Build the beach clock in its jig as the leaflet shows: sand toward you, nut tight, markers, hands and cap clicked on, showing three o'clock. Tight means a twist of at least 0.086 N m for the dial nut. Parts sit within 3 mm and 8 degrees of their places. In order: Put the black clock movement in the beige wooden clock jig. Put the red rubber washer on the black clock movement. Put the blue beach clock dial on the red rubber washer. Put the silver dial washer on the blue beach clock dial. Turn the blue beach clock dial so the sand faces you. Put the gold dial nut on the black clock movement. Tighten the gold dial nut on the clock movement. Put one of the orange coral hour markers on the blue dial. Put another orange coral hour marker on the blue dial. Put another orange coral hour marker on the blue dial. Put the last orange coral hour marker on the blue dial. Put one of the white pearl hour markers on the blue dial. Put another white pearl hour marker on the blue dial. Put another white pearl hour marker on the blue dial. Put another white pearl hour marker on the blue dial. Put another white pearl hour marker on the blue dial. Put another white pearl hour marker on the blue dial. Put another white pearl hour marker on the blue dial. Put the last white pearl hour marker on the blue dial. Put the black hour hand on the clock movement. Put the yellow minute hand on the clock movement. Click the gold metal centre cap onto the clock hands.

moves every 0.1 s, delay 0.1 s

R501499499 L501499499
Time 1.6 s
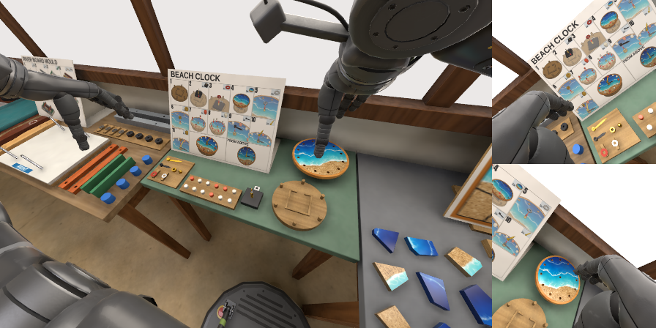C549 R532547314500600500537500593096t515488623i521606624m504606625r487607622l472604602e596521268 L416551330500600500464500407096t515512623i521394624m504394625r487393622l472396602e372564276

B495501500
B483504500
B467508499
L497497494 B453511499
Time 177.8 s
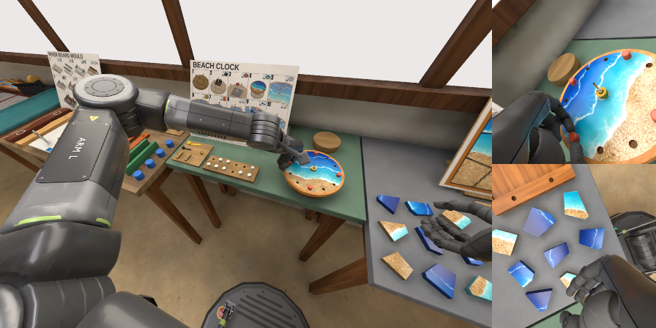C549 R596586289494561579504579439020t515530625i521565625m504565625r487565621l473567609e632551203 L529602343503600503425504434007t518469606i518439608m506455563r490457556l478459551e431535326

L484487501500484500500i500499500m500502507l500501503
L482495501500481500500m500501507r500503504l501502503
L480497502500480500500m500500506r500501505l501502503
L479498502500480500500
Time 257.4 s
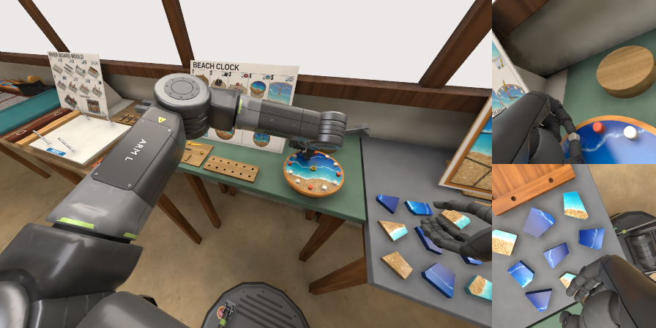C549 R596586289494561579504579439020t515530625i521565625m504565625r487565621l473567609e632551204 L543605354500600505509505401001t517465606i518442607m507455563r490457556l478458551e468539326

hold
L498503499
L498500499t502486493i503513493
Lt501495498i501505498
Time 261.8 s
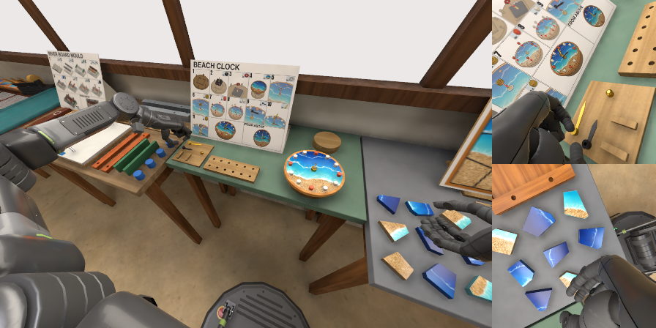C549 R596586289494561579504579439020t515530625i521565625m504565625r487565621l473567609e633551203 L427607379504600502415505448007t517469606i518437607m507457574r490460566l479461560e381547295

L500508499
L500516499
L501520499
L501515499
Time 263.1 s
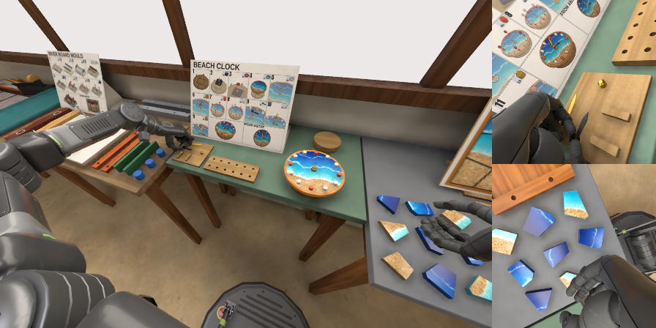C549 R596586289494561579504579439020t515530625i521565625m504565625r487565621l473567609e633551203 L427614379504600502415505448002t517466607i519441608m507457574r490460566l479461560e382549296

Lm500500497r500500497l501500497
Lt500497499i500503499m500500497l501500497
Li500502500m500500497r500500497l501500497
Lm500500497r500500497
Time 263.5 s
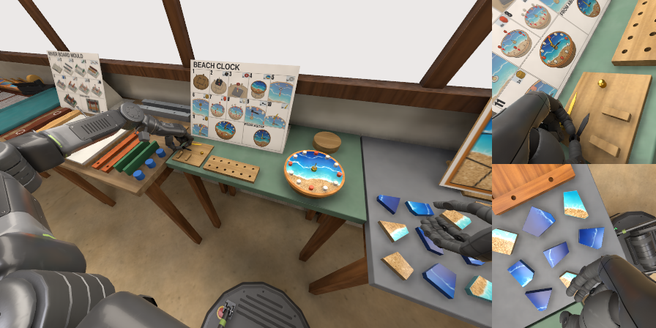C549 R596586289494561579504579439020t515530625i521565625m504565625r487565621l473567609e633551203 L427614379504600502415505448001t517466606i518442607m507457571r490460563l479461556e382549296

Lt501497499m500500497
Li501503499m500500497r500499498l500499499
Lm500499498l500499499
Lr500499498
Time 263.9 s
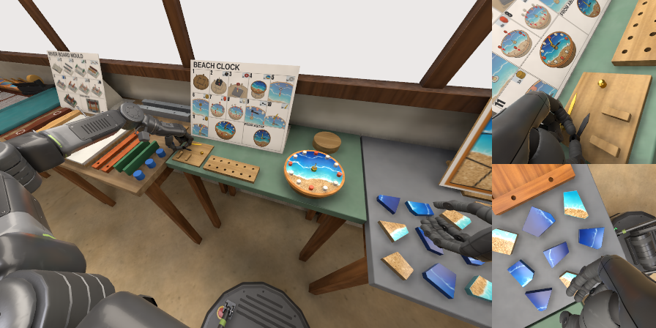C549 R596586289494561579504579439020t515530625i521565625m504565625r487565621l473567609e633551203 L427614379504600502415505448001t518466606i519442608m507456567r490459560l479460554e382549296

Li500502499
Lm500500501r500499500
Lr500500501
L500497499l500500501
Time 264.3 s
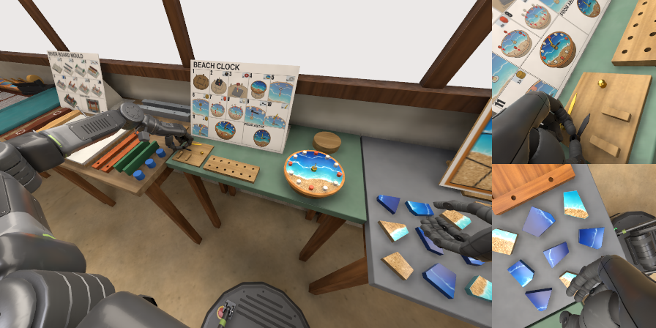C549 R596586289494561579504579439020t515530625i521565625m504565625r487565621l473567609e633551203 L427614379504600502415505448002t518466606i519442608m507456567r490458560l479460554e382549296

L500494499
L500491499
L502485498
L505477497
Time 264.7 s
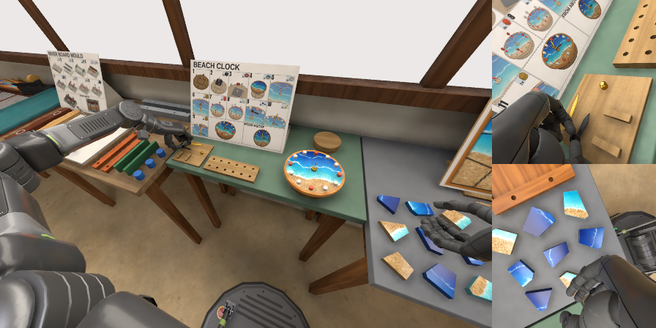C549 R596586289494561579504579439020t515530625i521565625m504565625r487565621l473567609e633551203 L427612379504600502415505448002t518466606i519442608m507456567r490459560l479460555e381549296

L515477491
L531486481
L544495473500501500500
L550497471e498497498
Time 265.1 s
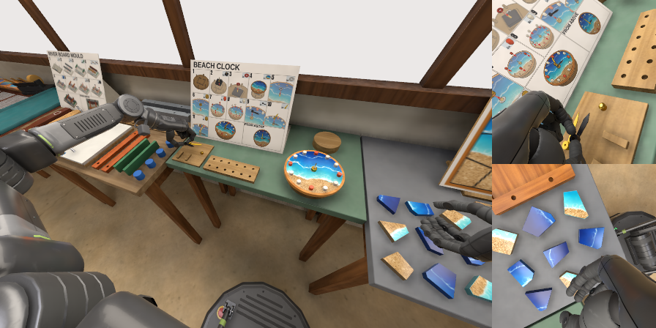C549 R596586289494561579504579439020t515530625i521565625m504565625r487565621l473567609e633551203 L438606373504600502414505449002t518466606i519442608m507456567r490459560l479460555e380548293

L549498471500501500500e501495502
L549499471500501500500e504495505
L549499470500501500500e506495508
L548499471500501500500
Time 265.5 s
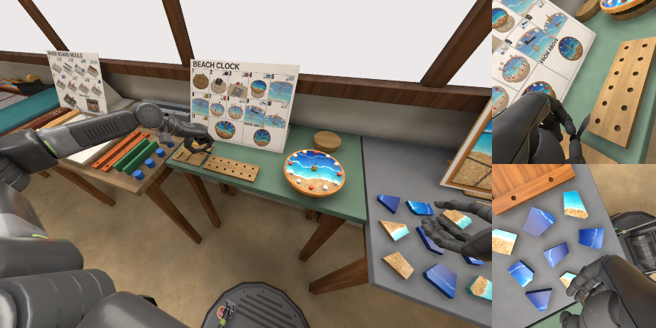C549 R596586289494561579504579439020t515530625i521565625m504565625r487565621l473567609e633551203 L457606362504600502414504450001t518466606i519442608m507456567r490459560l479460555e381546295

L549499471500501500500
L548499472500501500500
L540504476500501499500
L525514484
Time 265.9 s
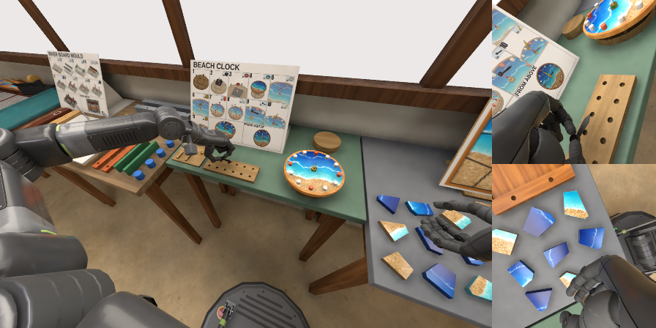C549 R596586289494561579504579439020t515530625i521565625m504565625r487565621l473567609e633551203 L476606351503600502413504451001t518466606i519442608m507456567r490459560l479460555e386544301

L511519492
L503516497e505500505
L500509499
hold
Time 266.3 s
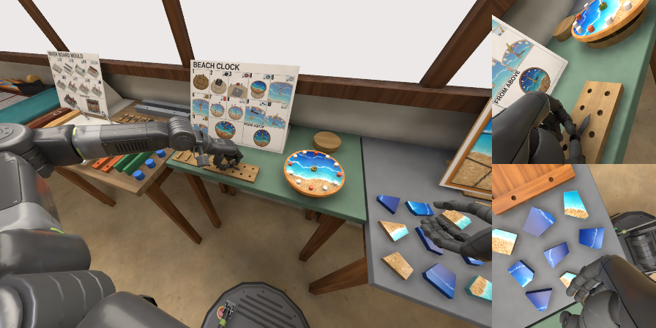C549 R596586289494561579504579439020t515530625i521565625m504565625r487565621l473567609e633551203 L479613349504600502413505451001t518465606i519442608m507456567r490459560l479460555e388544304

hold
hold
Lt500499500i500501500
Lt500500501i500501500
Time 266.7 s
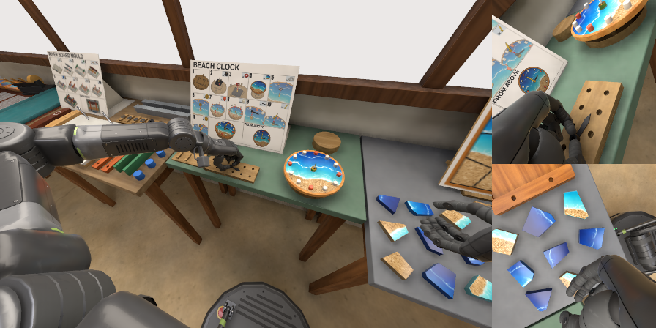C549 R596586289494561579504579439020t515530625i521565625m504565625r487565621l473567609e633551203 L479613349504600502413505451001t518465606i518442608m507456567r490459560l479460555e388545304

Lt500501500i500499500
Lt500502500i500498500
Lt500503501i500497500
Lt500503500i500497500
Li499497500m500500502r500500502l500500501
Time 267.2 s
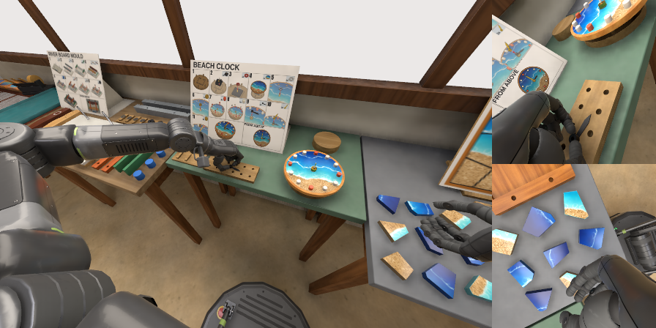C549 R596586289494561579504579439020t515530625i521565625m504565625r487565621l473567609e633551203 L479613349504600502413505451006t518468606i518439608m507456568r490459560l479460555e388545304

Lt500501500m500501504l500501502
L500497500500498500500m500501505r500500503l501501503
L500495500500493500500m500500504
L500493499500487500500r500500502l500500502
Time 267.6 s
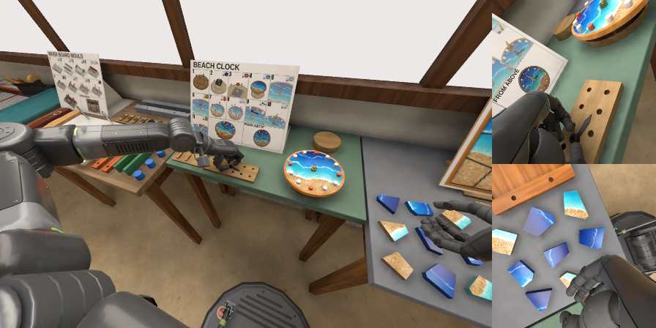C549 R596586289494561579504579439020t515530625i521565625m504565625r487565621l473567609e633551203 L479612349504600502415505448007t518469606i518437608m507457572r490459563l479461558e388544304

L499491499500482500500m500500502r500500502l500500502
L499490499501480500500
L500489499501480500500r500501501
L500489499500480500500r500501501
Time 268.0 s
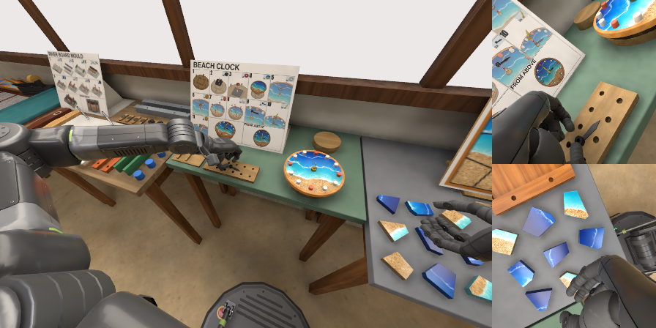C549 R596586289494561579504579439020t515530625i521565625m504565625r487565621l473567609e633551203 L479609349503600504431505428007t518469606i518437608m507457574r490459565l479461559e388544303

L500489499500479500500
L500491499500481500500
L500493499500483500500
L500496499500488500500
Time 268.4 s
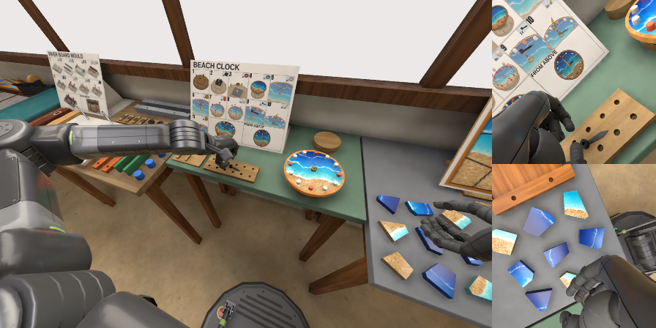C549 R596586289494561579504579439020t515530625i521565625m504565625r487565621l473567609e633551203 L479606350503600504452505412007t518469606i518437608m507457574r490460566l479461560e390544305

hold
hold
L499499499
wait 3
L499499499
hold
hold
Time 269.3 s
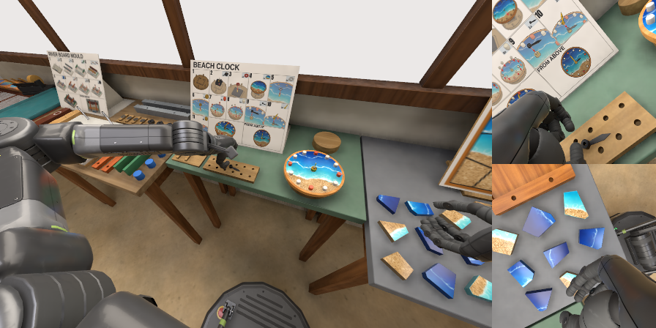C549 R596586289494561579504579439020t515530625i521565625m504565625r487565621l473567609e633551203 L478605349502600504457505410007t518469606i518437608m507457574r490460566l479461560e391544306

hold
L499508499e501499501
L499517500
L499520500
L499516499
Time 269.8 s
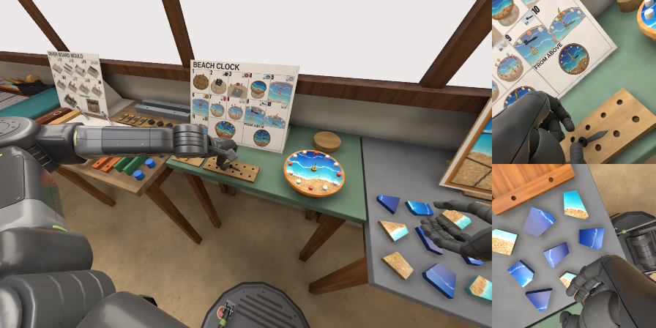C549 R596586289494561579504579439020t515530625i521565625m504565625r487565621l473567609e633551203 L478610349502600504457505410007t518469606i518437608m507457574r490460566l479461560e391545307

L499509499500500500500
L500503499
hold
Lt500497500i500503500
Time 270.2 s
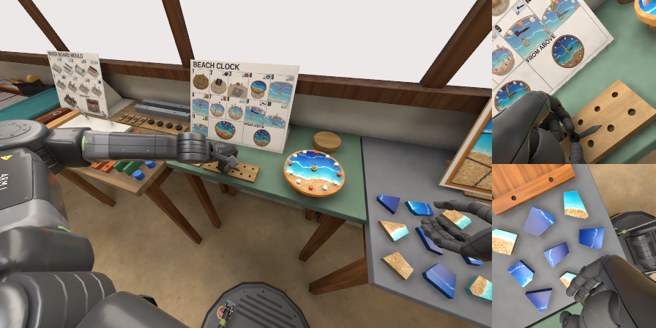C549 R596586289494561579504579439020t515530625i521565625m504565625r487565621l473567609e633551203 L478613349502600504457505410007t518469606i518437608m507457574r490460566l479461560e392546307

Lt500495500i501505500
Li501505500
Li501505500
Lt500501499i500501499
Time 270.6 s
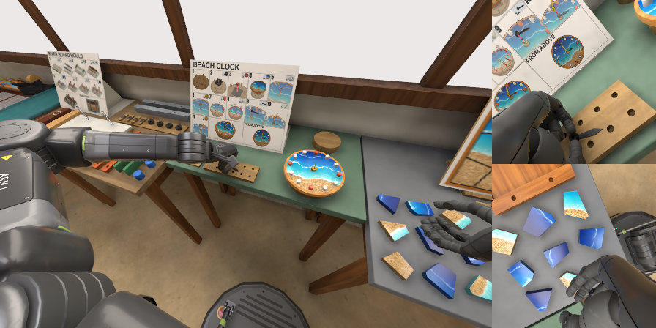C549 R596586289494561579504579439020t515530625i521565625m504565625r487565621l473567609e633551203 L478613349502600504457505410001t517465607i519441609m507457574r490460566l479461560e392546307

Lt500500498i500502498m500500497r500500498l500500498
Lr500500497
Lt501497499i501503499m500500497l501500497
Lm500500497r500500497
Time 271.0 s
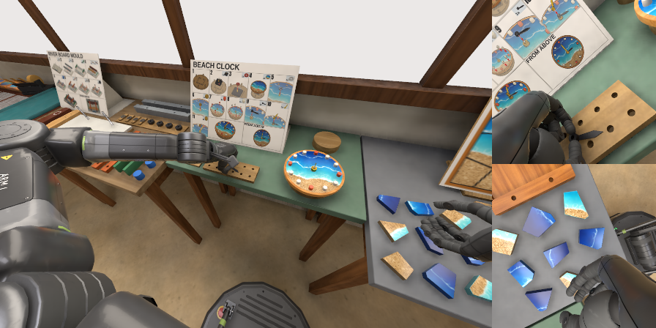C549 R596586289494561579504579439020t515530625i521565625m504565625r487565621l473567609e633551203 L478613349502600504456505410002t517466605i518442607m507457571r491460563l479461557e392546307

Lm500500497r500500497l501500498
Li500503499m500500497l500500498
Lt500497499m500500497r499499498
Lm500499498l500499499
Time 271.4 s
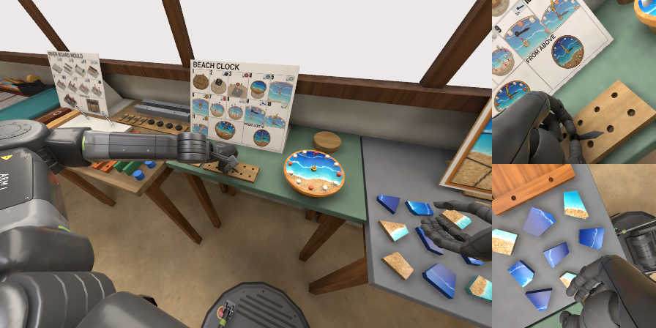C549 R596586289494561579504579439020t515530625i521565625m504565625r487565621l473567609e633551203 L478613349502600504457505410001t518466606i519442608m507457568r490460561l479461555e392546307

hold
Lr500499499l500499499
hold
L500498499
L500497499
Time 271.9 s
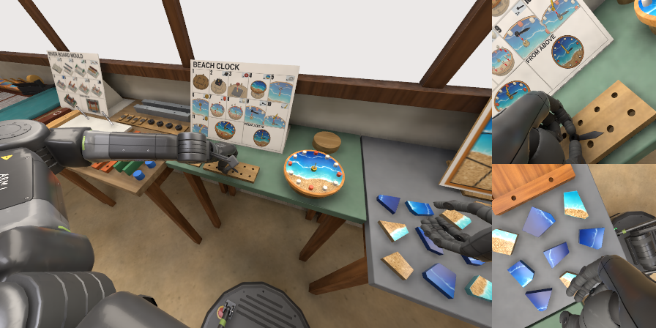C549 R596586289494561579504579439020t515530625i521565625m504565625r487565621l473567609e633551203 L478613349502600504457505410002t517466606i519442608m507456567r490459559l479460554e392546307

L500494499
L499491500
L501486499
L505480498
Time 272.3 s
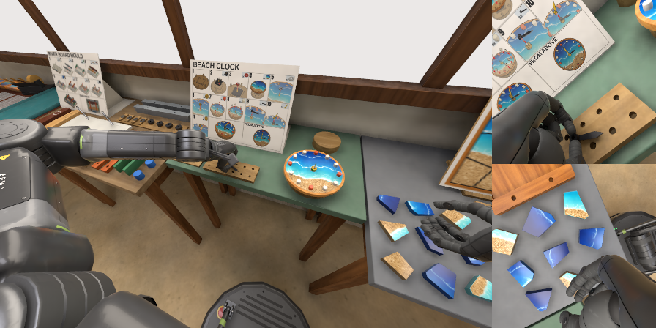C549 R596586289494561579504579439020t515530625i521565625m504565625r487565621l473567609e633551203 L478610349502600504457505410002t517466606i519442608m507456567r490459559l478460554e391545307

L517477495500498500500
L534478493500497500500e532485523
L548482490500496501500
L553483489500495501500
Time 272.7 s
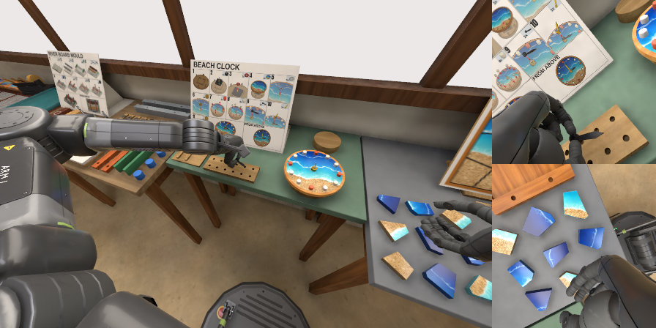C549 R596586289494561579504579439020t515530625i521565625m504565625r487565621l473567609e633551203 L490602347502600504460505409002t517466606i519442608m507456567r490459559l478460554e401540314

L553484488500495500500
L552484488500495500500e557486523
L552484489500496500500e558485518
L552483489500496500500e559484513
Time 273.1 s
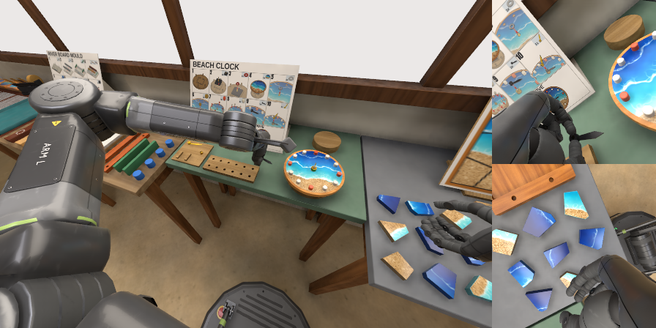C549 R596586289494561579504579439020t515530625i521565625m504565625r487565621l473567609e633551203 L511596343501600504466504406002t517466606i519442608m507456567r490459559l478460554e424534324

L552485488500495499500
L552486488501495499500
L553491488500495500500
L553495489500496500500e561496497
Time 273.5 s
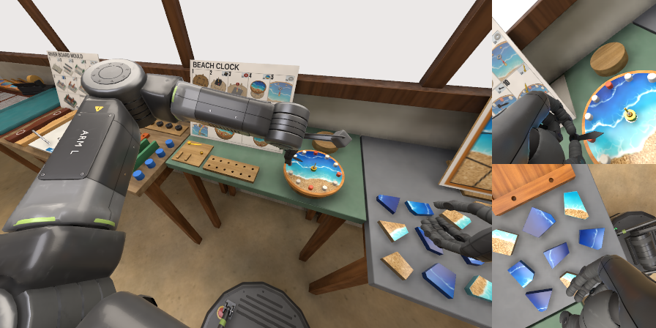C549 R596586289494561579504579439020t515530625i521565625m504565625r487565621l473567609e632551203 L533591339501600504472504404002t517466606i519442608m507456567r490459559l478460554e447531327

L544503491500496499500
L529512493
L514514496
hold
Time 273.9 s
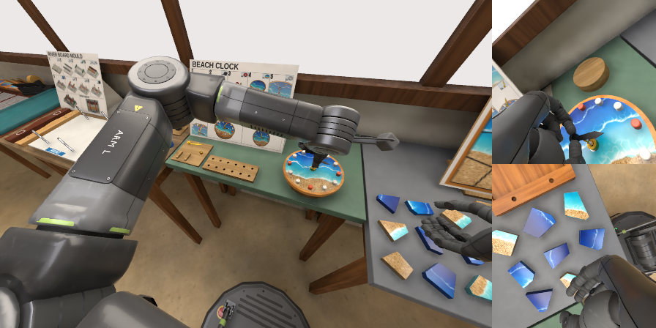C549 R596586289494561579504579439020t515530625i521565625m504565625r487565621l473567609e632551203 L546595336501600504476504403002t517466606i519442608m507456567r490459559l479460554e462533325

L499501500
hold
hold
hold
L499499500500499500500
